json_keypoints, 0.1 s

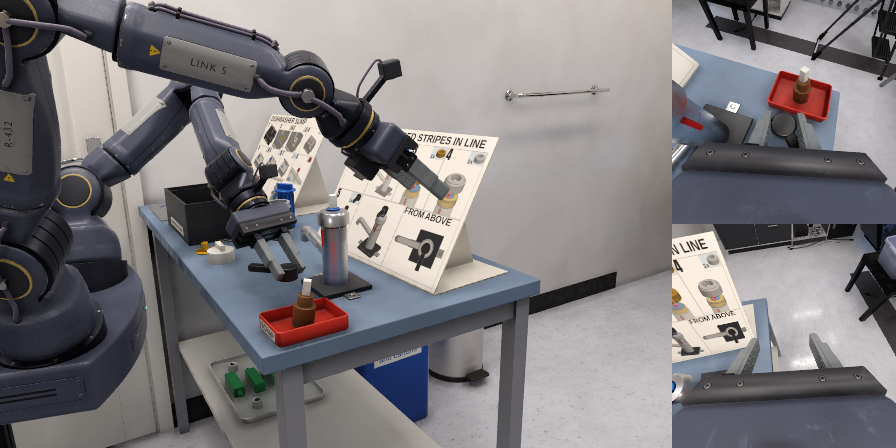R 616 -298 228, 75 13 -64, 17 -99 0, 72. L 439 -144 72, 34 -66 -66, -89 -46 0, 34. Base. Camera 320 -995 377, 23 94 -26, 97 -24 -4
{"right": {"points": [525.3, -313.2, 305.5, 608.1, -252.7, 228.2, 623.3, -343.2, 228.1]}, "left": {"points": [397.9, -64.0, 151.1, 415.2, -156.4, 71.6, 463.5, -131.1, 71.4]}, "base": [0.0, 0.0, 0.000]}

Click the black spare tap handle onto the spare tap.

{"right": {"points": [525.5, -313.0, 305.5, 608.2, -252.5, 228.1, 623.5, -342.9, 228.1]}, "left": {"points": [405.3, -59.2, 199.7, 449.2, -138.5, 120.3, 465.5, -126.9, 120.3]}, "base": [0.0, 0.1, 0.000]}
